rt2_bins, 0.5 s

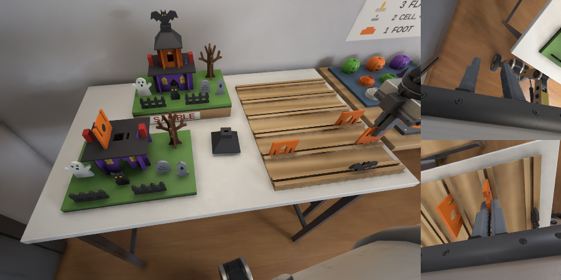R 315 -543 66, 0 0 -100, -99 15 0, 4. L 329 402 167, 0 -1 -100, 17 -98 1, 34. Base. Head -17 50. Camera 114 -23 438, 61 -19 -77, -29 -96 0

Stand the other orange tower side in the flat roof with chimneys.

0 139 173 182 128 128 152 255 128 128 128 128 128 128 176 128 128 128 128 128
